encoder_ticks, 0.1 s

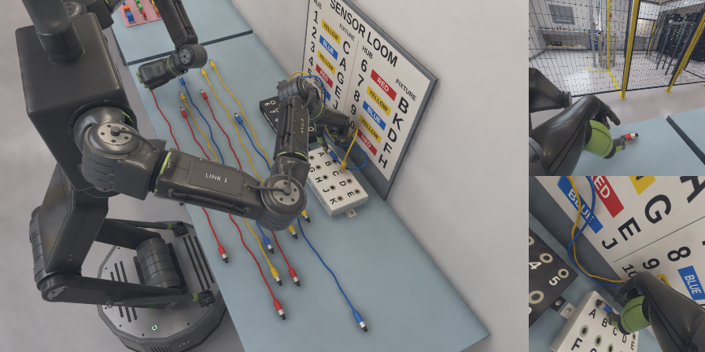R joints 69 34 -74 98 34 -86 53, 570 -168 81, 2 -26 -96, 100 4 1, 11, tips 15 29 124, 15 65 126, 7 44 74, -9 40 66, -21 39 60. L joints 99 46 -136 126 107 -98 -91, 197 340 64, -8 65 -75, 100 3 -7, 12, tips 15 -28 124, 15 -66 125, 6 -44 74, -10 -40 66, -22 -40 59. Torso joints 438. Base. Camera 95 -758 896, 26 55 -79, 91 -42 0
2830,2434,1202,3157,2432,1072,2647,11,15,29,124,15,65,126,7,44,74,-9,40,66,-21,39,60,3180,2570,497,3486,3270,933,1014,12,15,-28,124,15,-66,125,6,-44,74,-10,-40,66,-22,-40,59,438,0,0,2048

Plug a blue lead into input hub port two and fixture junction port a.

2823,2431,1205,3147,2430,1073,2658,11,15,29,124,15,65,126,7,44,74,-10,40,65,-21,39,59,3143,2551,490,3461,3247,942,1011,12,15,-28,124,15,-66,125,6,-44,74,-10,-40,66,-21,-39,59,438,0,0,2048
